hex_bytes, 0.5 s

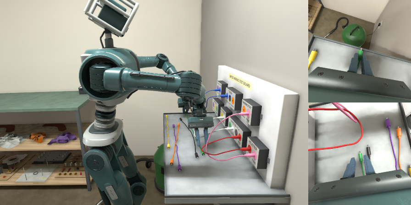R 204 458 841, 1 86 -52, -100 -1 -4, 25. L 198 478 1339, 0 85 53, 100 0 1, 11. Base. Camera 507, -1 29 96, 100 4 0

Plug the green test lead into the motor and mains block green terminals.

78B7FD9607D2802847C5A800800800800800800FFC800800800
